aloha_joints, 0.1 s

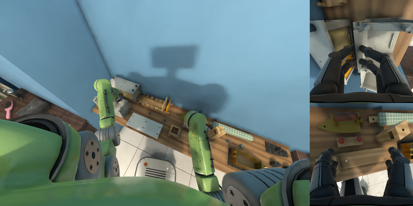R joints -14 -54 70 92 116 121 -104, 381 -219 983, 24 -33 -91, -34 -91 24, 126, tips 18 -74 147, 18 74 147, -18 74 147, -18 -74 147. L joints 26 -8 56 58 42 -107 -9, 544 388 953, 31 0 -95, -90 31 -30, 0, tips 18 1 144, 18 -14 148, -18 -13 147, -18 1 141. Torso joints 814. Base. Camera 102 13 1648, 54 9 -84, 17 -99 0
[0.458, -0.146, 0.976, 1.006, 0.734, -1.875, -0.153, 0.00, 0.018, 0.001, 0.144, 0.018, -0.014, 0.148, -0.018, -0.013, 0.147, -0.018, 0.001, 0.141, -0.253, -0.947, 1.224, 1.613, 2.017, 2.118, -1.819, 1.00, 0.018, -0.074, 0.147, 0.018, 0.074, 0.147, -0.018, 0.074, 0.147, -0.018, -0.074, 0.147, 0.814, 0.000, 0.000, 0.000]

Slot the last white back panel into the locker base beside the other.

[0.456, -0.143, 0.945, 1.003, 0.711, -1.829, -0.179, 0.00, 0.018, -0.002, 0.143, 0.018, -0.006, 0.145, -0.018, -0.006, 0.144, -0.018, -0.004, 0.138, -0.253, -0.948, 1.224, 1.614, 2.017, 2.118, -1.818, 1.00, 0.018, -0.074, 0.147, 0.018, 0.074, 0.147, -0.018, 0.074, 0.147, -0.018, -0.074, 0.147, 0.814, 0.000, 0.000, 0.000]
